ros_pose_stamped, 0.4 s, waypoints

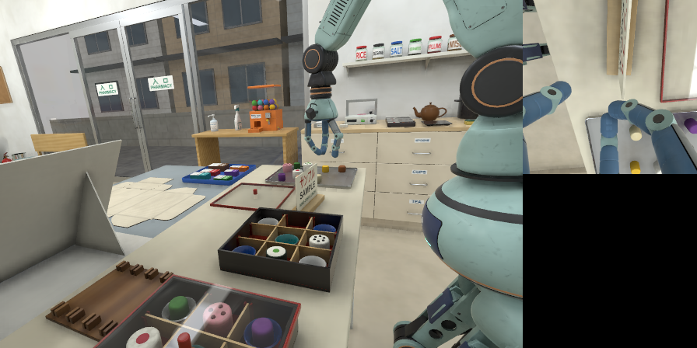R 337 -136 156, -1 1 -100, 80 -60 -1, 29, tips 0 -52 146, 7 3 146, -7 3 146. Base. Camera 196 653 320, 38 -88 -27, -92 -38 -7
pose: {position: {x: 0.3370, y: -0.1356, z: 0.1557}, orientation: {x: -0.895, y: -0.446, z: 0.003, w: 0.004}}
gripper: {position: 0.0287}
thumb: {thumb_x: 0.0000, thumb_y: -0.0518, thumb_z: 0.1465}
index: {index_x: 0.0066, index_y: 0.0031, index_z: 0.1459}
middle: {middle_x: -0.0072, middle_y: 0.0032, middle_z: 0.1461}
base: {forward: 0.0000, left: 0.0000, turn_left: 0.000}

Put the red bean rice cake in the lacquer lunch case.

pose: {position: {x: 0.4090, y: -0.2249, z: 0.1431}, orientation: {x: -0.758, y: -0.652, z: 0.000, w: 0.006}}
gripper: {position: 0.0261}
index: {index_x: 0.0047, index_y: 0.0030, index_z: 0.1452}
middle: {middle_x: -0.0047, middle_y: 0.0032, middle_z: 0.1449}
base: {forward: -0.0001, left: 0.0001, turn_left: 0.000}
